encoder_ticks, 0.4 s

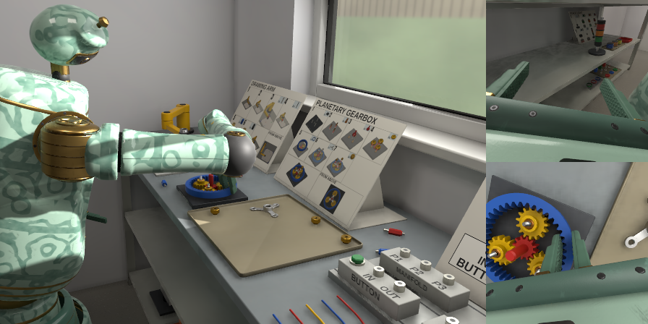R joints 101 15 -90 94 -138 91 25, 580 16 798, 29 16 -94, 49 -87 0, 16. L joints -33 20 20 88 164 -89 59, 232 310 607, 69 -72 -7, -71 -66 -25, 110. Torso joints 163. Base. Camera 24 -1100 1276, 45 84 -30, 88 -47 1
3202,2219,1023,3115,475,3085,2329,16,1672,2272,2272,3051,3911,1035,2718,110,163,0,0,2048

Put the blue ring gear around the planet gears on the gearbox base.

3190,2220,1020,3113,469,3075,2333,0,1672,2272,2272,3051,3911,1035,2718,110,163,0,0,2048
